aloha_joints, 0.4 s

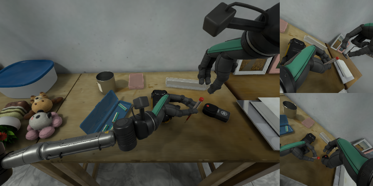R joints 88 51 -45 128 64 -103 55, 494 -148 211, 0 0 -100, 99 11 0, 22, tips 15 28 124, 24 65 125, 6 65 125, -10 40 66, -21 39 60. L joints 65 38 -75 121 -10 -29 150, 492 -129 120, 3 -99 -14, -100 -3 0, 7, tips 15 -35 125, 24 -56 126, 6 -57 125, -10 -42 56, -22 -42 51. Torso joints 120. Base. Head 5 25. Camera 224 8 416, 74 7 -67, 8 -100 -2
[1.128, 0.657, -1.303, 2.110, -0.172, -0.498, 2.623, 0.07, 0.015, -0.035, 0.125, 0.024, -0.056, 0.126, 0.006, -0.057, 0.125, -0.010, -0.042, 0.056, -0.022, -0.042, 0.051, 1.537, 0.893, -0.781, 2.237, 1.121, -1.795, 0.958, 0.23, 0.015, 0.028, 0.124, 0.024, 0.065, 0.125, 0.006, 0.065, 0.125, -0.010, 0.040, 0.066, -0.021, 0.039, 0.060, 0.120, 0.000, 0.000, 0.000, 0.081, 0.429]

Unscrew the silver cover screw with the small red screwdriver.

[0.932, 0.588, -1.142, 2.042, -0.275, -0.366, 2.625, 0.00, 0.018, -0.051, 0.120, 0.022, -0.047, 0.123, 0.006, -0.050, 0.122, -0.010, -0.043, 0.055, -0.021, -0.041, 0.052, 1.536, 0.878, -0.793, 2.240, 1.107, -1.798, 0.973, 0.23, 0.015, 0.028, 0.124, 0.024, 0.066, 0.125, 0.006, 0.065, 0.125, -0.010, 0.040, 0.066, -0.021, 0.040, 0.060, 0.121, 0.000, 0.000, 0.000, 0.078, 0.429]
